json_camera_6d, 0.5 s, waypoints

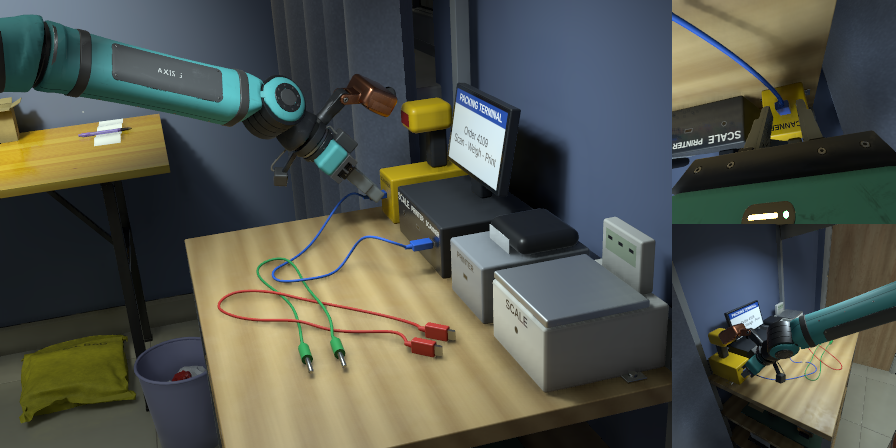R 61 -57 1396, 72 57 39, -23 -34 91, 34. Camera 1338, -9 -93 -37
{"arm": {"position": [0.061, -0.057, 1.396], "rotation": [-0.652, 0.750, 0.112, -0.230, -0.336, 0.913], "gripper": 0.034}}

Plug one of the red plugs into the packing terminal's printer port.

{"arm": {"position": [0.029, -0.095, 1.343], "rotation": [-0.659, 0.745, 0.104, -0.235, -0.335, 0.912], "gripper": 0.034}}
